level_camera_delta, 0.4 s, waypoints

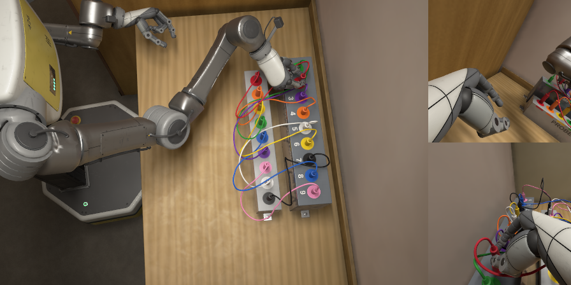R 246 1257 511, 70 71 12, 16 0 -99, 2, tips 17 38 133, 20 63 135, 7 49 67, -11 47 60. L -152 1300 659, 66 50 -56, -65 0 -76, 12, tips 15 -30 134, 17 -71 135, 7 -47 80, -11 -44 71. Base. Camera 1460, -1 97 24, 100 1 0

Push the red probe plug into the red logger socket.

R499510498494499496499t501516496i500486495m500500500r500500501 L500500500500500500499t500499500i500500500m500500500r500500500 B500500500
